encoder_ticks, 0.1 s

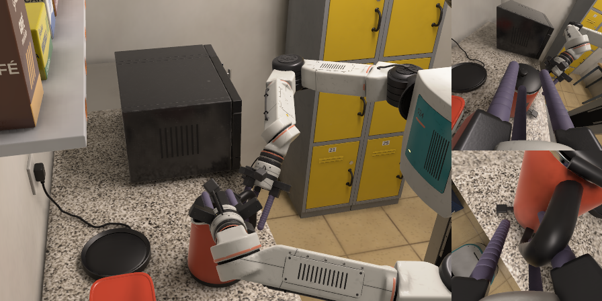R joints 81 46 94 119 44 60 138, 616 1 1004, 48 51 -71, 79 10 61, 58. L joints 87 44 99 69 133 84 107, 719 109 1175, -5 -97 -26, -87 -8 49, 44. Torso joints 759. Camera 903 968 1887, -19 -81 -55, -97 23 0
2973,2575,3118,3406,2548,2736,3621,58,3037,2548,3173,2830,3566,3005,3265,44,759

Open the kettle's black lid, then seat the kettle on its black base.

2960,2558,3112,3388,2528,2725,3631,58,3024,2548,3189,2833,3554,3004,3269,44,763
